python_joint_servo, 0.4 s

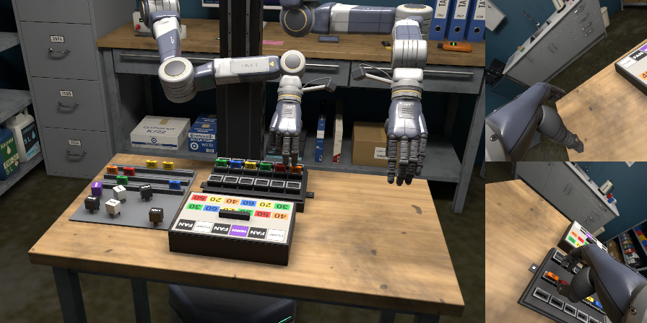R joints -32 65 -74 71 24 -98 93, 377 228 983, 0 0 -100, 100 1 0, 34, tips 13 23 124, 25 73 126, 5 70 126, -10 40 66, -22 40 57. L joints 76 91 -91 79 88 -52 6, 547 456 1071, 0 -1 -100, -100 -1 0, 96, tips 15 12 123, 21 -106 124, 4 -106 125, -13 -107 122, -28 -104 102. Torso joints 663. Base. Camera 1526 317 1566, -87 -16 -46, -19 98 0
right.servo_j([-0.551, 1.139, -1.299, 1.243, 0.422, -1.718, 1.616])
right.gripper.move(0.034)
right.move_thumb(0.013, 0.023, 0.124)
right.move_index(0.025, 0.073, 0.126)
right.move_middle(0.005, 0.070, 0.126)
right.move_ring(-0.010, 0.040, 0.066)
right.move_little(-0.022, 0.040, 0.057)
left.servo_j([1.325, 1.582, -1.594, 1.386, 1.534, -0.908, 0.096])
left.gripper.move(0.096)
left.move_thumb(0.015, 0.012, 0.123)
left.move_index(0.021, -0.106, 0.124)
left.move_middle(0.004, -0.106, 0.125)
left.move_ring(-0.013, -0.107, 0.122)
left.move_little(-0.028, -0.104, 0.102)
torso.move(0.663)
base.move(0.000, 0.000, 0.000)

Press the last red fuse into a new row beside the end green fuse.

right.servo_j([-0.229, 1.064, -1.387, 1.618, 0.403, -1.815, 1.593])
right.gripper.move(0.035)
right.move_thumb(0.015, 0.022, 0.124)
right.move_index(0.024, 0.071, 0.126)
right.move_middle(0.006, 0.071, 0.126)
right.move_ring(-0.010, 0.040, 0.065)
right.move_little(-0.021, 0.040, 0.058)
left.servo_j([1.325, 1.579, -1.596, 1.386, 1.532, -0.905, 0.095])
torso.move(0.664)
